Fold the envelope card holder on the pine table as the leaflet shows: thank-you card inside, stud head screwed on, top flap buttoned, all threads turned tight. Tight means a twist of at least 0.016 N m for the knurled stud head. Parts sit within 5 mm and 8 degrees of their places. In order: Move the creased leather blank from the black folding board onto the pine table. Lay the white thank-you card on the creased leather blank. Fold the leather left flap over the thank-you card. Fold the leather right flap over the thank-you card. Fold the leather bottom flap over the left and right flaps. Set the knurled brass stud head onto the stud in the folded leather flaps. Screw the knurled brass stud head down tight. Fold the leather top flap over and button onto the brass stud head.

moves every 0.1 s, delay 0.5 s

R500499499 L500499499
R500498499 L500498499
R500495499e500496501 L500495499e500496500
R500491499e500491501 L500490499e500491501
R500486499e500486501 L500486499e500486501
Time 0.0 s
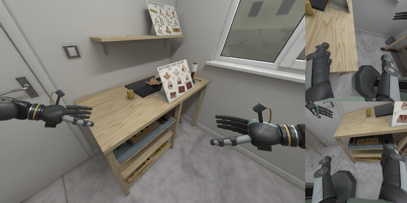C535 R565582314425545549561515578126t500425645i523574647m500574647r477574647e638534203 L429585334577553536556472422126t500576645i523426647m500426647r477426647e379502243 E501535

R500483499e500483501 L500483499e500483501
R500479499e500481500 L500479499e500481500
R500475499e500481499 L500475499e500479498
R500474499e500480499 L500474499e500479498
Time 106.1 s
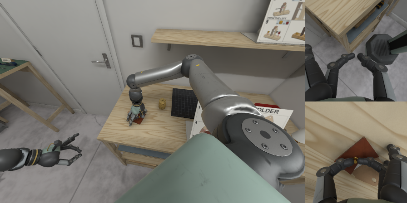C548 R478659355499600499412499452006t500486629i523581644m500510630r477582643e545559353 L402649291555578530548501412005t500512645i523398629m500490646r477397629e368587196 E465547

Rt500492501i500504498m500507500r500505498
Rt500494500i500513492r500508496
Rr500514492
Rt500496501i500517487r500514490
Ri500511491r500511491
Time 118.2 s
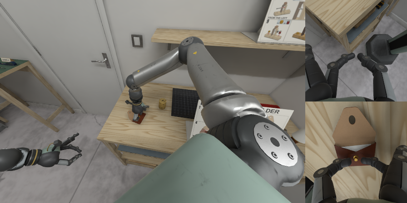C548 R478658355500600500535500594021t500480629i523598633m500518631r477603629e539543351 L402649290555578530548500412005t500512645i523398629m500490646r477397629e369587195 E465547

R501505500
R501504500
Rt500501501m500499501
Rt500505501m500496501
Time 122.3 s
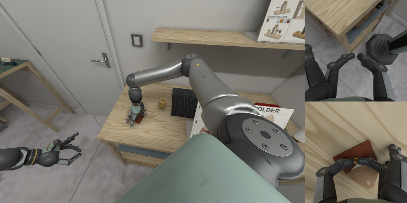C548 R477659355499600498422498438006t500486628i523584643m500510630r477585642e545559353 L402648291555578531548501412005t500512645i523398629m500490646r477397629e368587196 E465547

Rt500492502i500502499m500509501r500503498
Rt500491502i500506497m500510501r500514490
Rt500491502i500512492m500510501r500512491
Ri500513491r500515487
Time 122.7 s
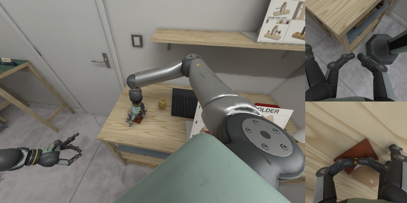C548 R477660355498600499418498443006t500486627i523585641m500510629r477586642e545559353 L402649291555578530548501412005t500512645i523398629m500490646r477397629e368587196 E465547

Rt500493503i500512490m500506502r500506495
Ri500507494r500506495
Rt500500503i500504496m500500502
R502502499t500503501i500501499m500499500r500501500
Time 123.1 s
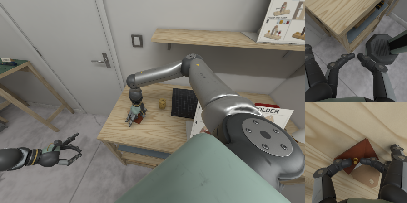C548 R477660355499600499418499443018t500481627i523589639m500517629r477591639e545559353 L402649291555578530548501412005t500512645i523398629m500490646r477397629e368587196 E465547

R502496499t500505500i500497503m500495499r500496504
R502491499500498500500t500506498i500494505m500493497r500494505
R502491499500487500500t500505499i500494505r500492507
R502495499500473500500t500504499i500494505m500495498r500494505
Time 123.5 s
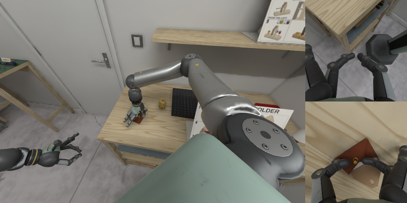C548 R477660355500600500418500443025t500478627i523602630m500521629r477602629e545559352 L402649291555578530548501412005t500512645i523398629m500490646r477397629e369587196 E465547

R501498499500459500500t500497502i500505496m500504503r500505495
R501499499499450500500r500506495e495491500
R501500499499447500500r500504497
R501499500500446501500m500502501r500504496
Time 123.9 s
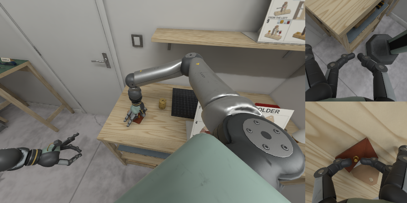C548 R478657355500600500420500440016t500482627i523598633m500516628r477598633e545558352 L402649290555578530548500412005t500512645i523398629m500490646r477397629e369587195 E465547

R502499499500445501500r500503497e496491499
R502499500500446500500r500503497
R501500500500446500500
R501500500499446500500e494489499
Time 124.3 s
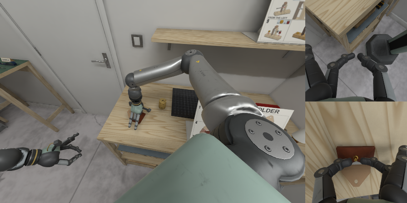C548 R478657355501600500472500404019t500481628i523601631m500518630r477598633e544555352 L402649291555578530548501412005t500512645i523398629m500490646r477397629e369587195 E465547

R502499499499445500500
R501499499500446501500
R501499500500446501500e493489498
R502499500500446500500
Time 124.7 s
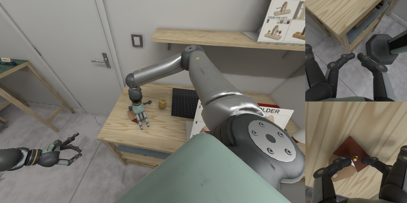C548 R478656355500600500552500414021t500480629i523602630m500518630r477602630e543551352 L402649291555578530548500412005t500512645i523398629m500490646r477397629e369587195 E465547

R501499500500445500500e495497499
R501500499499446500500
R501500500499446500500e501504501
R500499500500447501500
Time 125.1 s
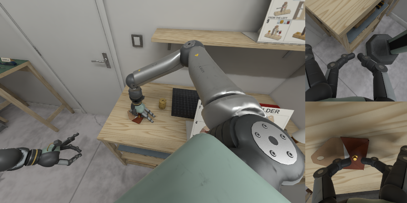C548 R478657355500600500598500480021t500480629i523602630m500518630r477602629e542546352 L402649291555578530548500412005t500512645i523398629m500490646r477397629e369587195 E465547

R501500500500455501500
R501499499500465500500
R501499499500480500500
hold
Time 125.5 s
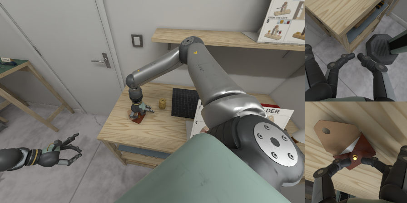C548 R478657355500600500581500559021t500480629i523602630m500518630r477602629e540543351 L402649291555578530548500412005t500512645i523398629m500490646r477397629e369587195 E465547

hold
R501501500
R500504500500500500500
R500506499
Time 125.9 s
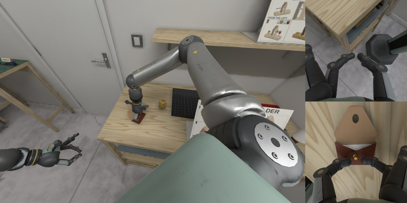C548 R478657355500600500531500595021t500480629i523602630m500518630r477602629e539542351 L402649291555578530548500412005t500512645i523398629m500490646r477397629e369587195 E465547

R500506499
R500505500
R500504500
hold
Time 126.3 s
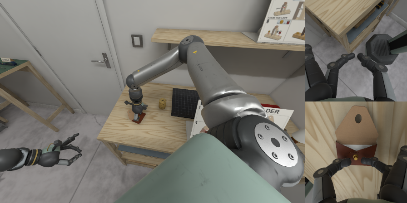C548 R478658355500600500530500595021t500480629i523602630m500518630r477602629e539543351 L402649291555578530548501412005t500512645i523398629m500490646r477397629e369587195 E465547

Rt500501501m500499501
Rt500504501m500496501
hold
Rm500496501
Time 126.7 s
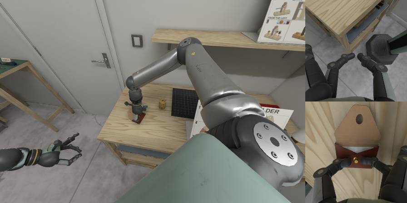C548 R478659355500600500530500595021t500480628i523602630m500518630r477602629e538544351 L402649291555578530548501412005t500512645i523398629m500490646r477397629e369587196 E465547

Rt500503501m500496501
Rm500496501
Rt500503501m500496501
Rt500503501m500496501
Rt500503501m500501501
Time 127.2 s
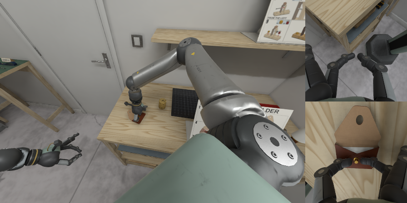C548 R477660355500600500530500595016t500482628i523602630m500516630r477602629e538544351 L402649291555578530548501412005t500512645i523398629m500490646r477397629e369587196 E465547

Rt500503501
R502504499t500499500m500498499r500499501
Rt500501499i500497503m500495498r500496504
Rt500502498i500494505m500491496r500494505
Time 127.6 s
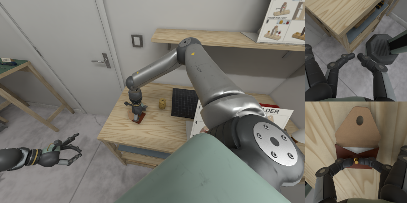C548 R477659355500600500530500595010t500485628i523602630m500512630r477602629e538544351 L402649291555578530548501412005t500512645i523398629m500490646r477397629e369587196 E465547

Rm500492497r500494505
R502503499500502500500i500494505r500494505
R502503499500514500500i500494505r500494505
R502503499500528500500i500493505r500493505
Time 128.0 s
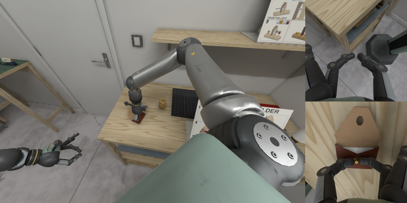C548 R477659355500600500530500595008t500487628i523602630m500513630r477602629e538544351 L402649291555578530548501412005t500512645i523398629m500490646r477397629e369587196 E465547

R502503498500541499500
R502503498500550499500
R502503498500554500500i500495503r500495503
R501503498500555500500
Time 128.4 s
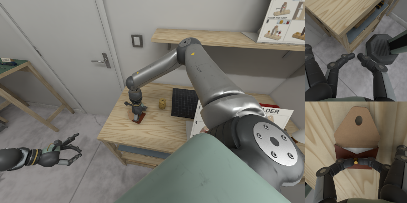C548 R477660355500600500531500595007t500486627i523597634m500511629r477596634e538544351 L402649291555578530548501412005t500512645i523398629m500490646r477397629e369587196 E465547

R501503498500556500500t500503499i500495503r500494503e502511501
R501503498500556501500
R500503498500556501500i500495503r500495503
R500503499500555501500r500494503
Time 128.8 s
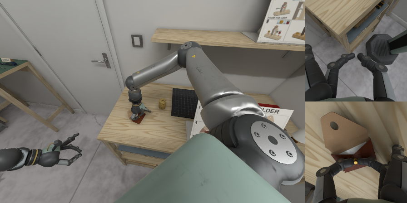C548 R478660355500600500578499563006t500486627i523590639m500511629r477590639e540548352 L402649291555578530548501412005t500512645i523398629m500490646r477397629e369587196 E465547

R500503499500556501500
R500503499501556501500
R500503499501556501500r500494503e504512500
R500503499501555501500
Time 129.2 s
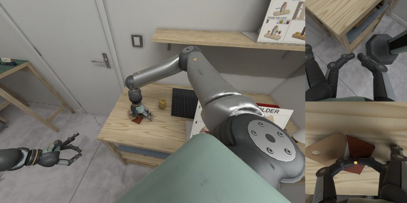C548 R478660355501600500599499486006t500486627i523587641m500510629r477587641e542552352 L402649291555578530548501412005t500512645i523398629m500490646r477397629e369587196 E465547

R500503500502555501500
R500503500502556500500e499505500
R500503500502556500500e497499500
R500503500502554500500
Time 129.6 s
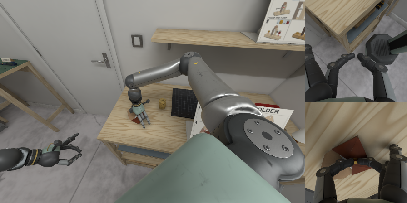C548 R478660355501600499548499412006t500486628i523586642m500510629r477585642e544559352 L402649291555578530548501412005t500512645i523398629m500490646r477397629e368587196 E465547

R500504501502547499500e498501499
R501504501502537499500t500503499i500498501m500495498e494496500
R502504500502521499500t500501500i500499500m500498500r500498501
Rt500499500i500499500m500501500r500499500
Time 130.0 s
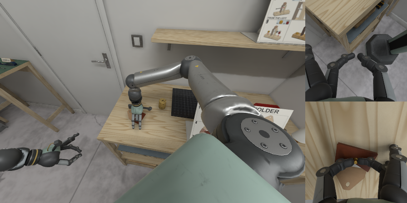C548 R477659355500600498478499402006t500486628i523585642m500510629r477585642e544561352 L402649291555578530548501412005t500512645i523398629m500490646r477397629e368587196 E465547

R502504500i500500501r500499500
Rt500498500i500499501m500502500r500499500
Rr500499501
Rt500495501m500504501
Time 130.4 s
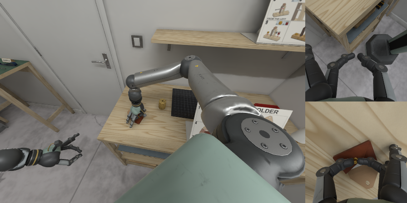C548 R477660355499600499422499438006t500486627i523585642m500510629r477584642e544560353 L402650291555578530548501412005t500512645i523398629m500490646r477397629e368587196 E465547

Rt500492502i500503498m500508501r500505498
Rt500491503i500505497m500510502r500509495
Rt500491503i500513491m500509502r500513491
Rt500492503i500511491m500508502r500511491
Rt500492504i500507494m500507503r500506495
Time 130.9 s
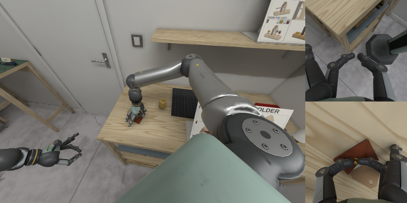C548 R477659355499600499418499443007t500486627i523587641m500511629r477586641e545559353 L402649291555578530548501412005t500512645i523398629m500490646r477397629e368587196 E465547

Ri500505496
Rt500497503i500506495m500504502r500505495
R503502499t500501502m500501501r500504496
R503496499t500504500i500502498m500497499r500502499
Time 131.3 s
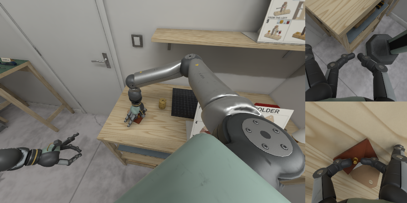C548 R477660355499600500418500443019t500481627i523595636m500518629r477596635e545559353 L402649291555578530548501412005t500512645i523398629m500490646r477397629e369587196 E465547

R502491499499498500500t500506499i500496503m500493498r500498502
R501491500500487500500i500493506m500492497r500495504
R502495499500473500500t500504499i500494505r500494505
R501498499500459500500t500497502i500505496m500503503r500505496
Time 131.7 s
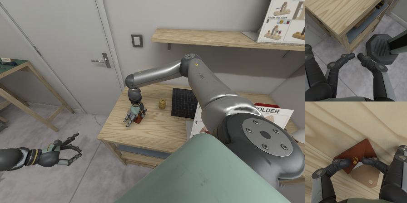C548 R477659355500600500418500443024t500478627i523600632m500520629r477599632e544559353 L402649291555578530548501412005t500512645i523398629m500490646r477397629e369587196 E465547

R501499499500450500500t500496502r500506495e495490500
R501499499500447500500i500506495m500505503r500504496
R502499499499446500500r500504496
R502500499499446500500i500501499e494491499
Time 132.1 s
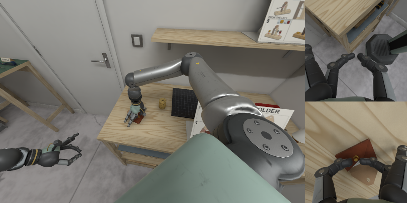C548 R477657355500600500427500432013t500483627i523597634m500514628r477597634e545558352 L402649290555578530548500412005t500512645i523398629m500490646r477397629e369587195 E465547

R502499500500445501500
R501499500500445501500r500501499
R501499500500445500500e494490499
R501499500500446500500i500502498
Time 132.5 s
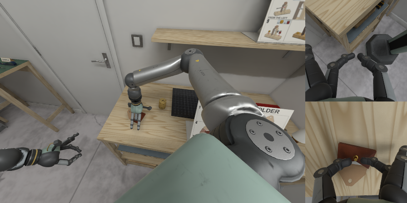C548 R477657355500600500492500400020t500480629i523602630m500518631r477600632e544554352 L402649291555578530548500412005t500512645i523398629m500490646r477397629e369587195 E465547

R501500499499446500500e491489498
R502500499499446500500
R501499500500446501500
R501499500500446501500e496497499
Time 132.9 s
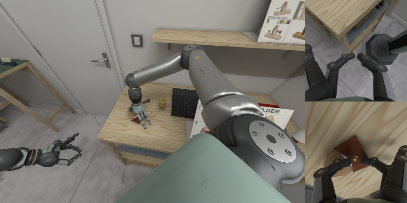C548 R478657355500600500569500427021t500480629i523601631m500519631r477603629e543550352 L402649291555578530548500412005t500512645i523398629m500490646r477397629e369587195 E465547

R501499500500445500500e498501500
R501499500500446500500e498503500
R501500500500448500500
R501500499499455500500
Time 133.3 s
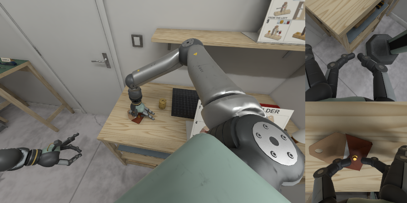C548 R478657355500600500600500501021t500480629i523601631m500519631r477602629e540545351 L402649291555578530548500412005t500512645i523398629m500490646r477397629e369587195 E465547

R500499499499465500500
R501499499500481500500
hold
hold
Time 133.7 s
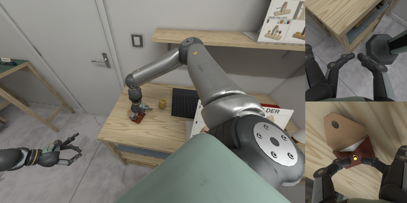C548 R478656355500600500567500574021t500480629i523601631m500519631r477602629e540543351 L402649291555578530548500412005t500512645i523398629m500490646r477397629e369587195 E465547

hold
R501502500500500500500
R501504500
R500505500
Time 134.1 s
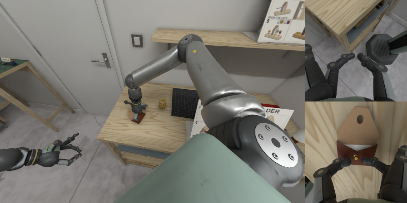C548 R478656355500600500530500595021t500480629i523601631m500519631r477602629e538541351 L402649291555578530548501412005t500512645i523398629m500490646r477397629e369587195 E465547

R500506500
R500506500
R500504500
R501504500
Rt500501501i500502498m500499501
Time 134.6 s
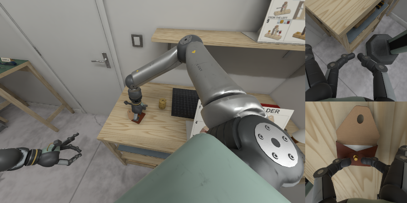C548 R478657355500600500530500595021t500480629i523601631m500519631r477602629e538542351 L402649291555578530548501412005t500512645i523398629m500490646r477397629e369587195 E465547

Rt500504501m500496501
hold
Rm500496501
Rt500503501m500496501
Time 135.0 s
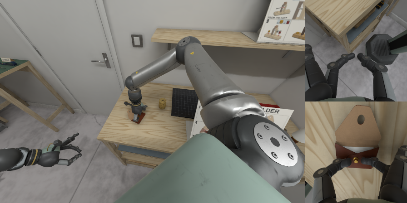C548 R477659355500600500530500595021t500480628i523601631m500519630r477602629e537543351 L402649291555578531548501412005t500512645i523398629m500490646r477397629e368587196 E465547

Rm500496501
Rt500503501m500496501
Rt500503501m500496501
Rt500503501
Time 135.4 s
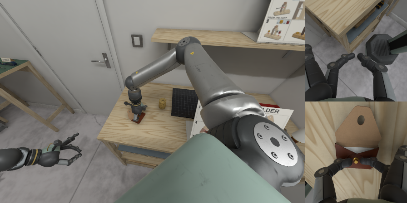C548 R477659355500600500530500595015t500483628i523601631m500516630r477602629e537543351 L402649291555578530548501412005t500512645i523398629m500490646r477397629e369587196 E465547

Rt500503501m500501501
Rt500499500i500502498m500499500
Rt500500499i500501499m500496498r500498502
Rt500502499i500498502m500493497r500495504
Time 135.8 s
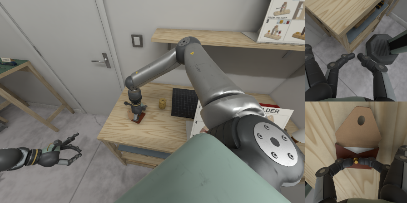C548 R477659355500600500530500595010t500485628i523601631m500512630r477602629e537543351 L402649291555578530548501412005t500512645i523398629m500490646r477397629e369587196 E465547

Rt500503499i500494505m500492497r500494505
R502503499500502500500i500493506r500494505
R502503499500514500500i500493505r500494505
R502503499500529500500i500494504r500493505
R502503499500542500500i500496503r500493505
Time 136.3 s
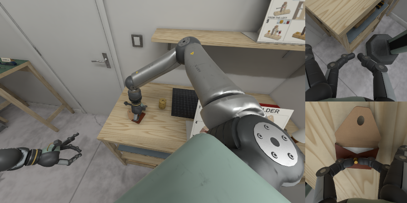C548 R477659356500600500530500595008t500486627i523600632m500511629r477602630e537543351 L402649291555578530548501412005t500512645i523398629m500490646r477397629e369587196 E465547

R501503499500552500500i500494504r500493504
R501503498500556500500i500495503r500493504
R501503498501557500500i500498501r500493504
R501503498500557500500i500498501r500493504
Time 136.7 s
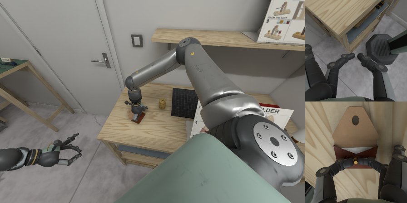C548 R477659356500600500544500590007t500486628i523592638m500511629r477595636e537544351 L402649291555578530548501412005t500512645i523398629m500490646r477397629e369587196 E465547

R501503499500557500500i500497502r500493504e502511501
R500503499500557501500
R500503499500558501500
R500503499500557501500t500504498m500493497r500494503
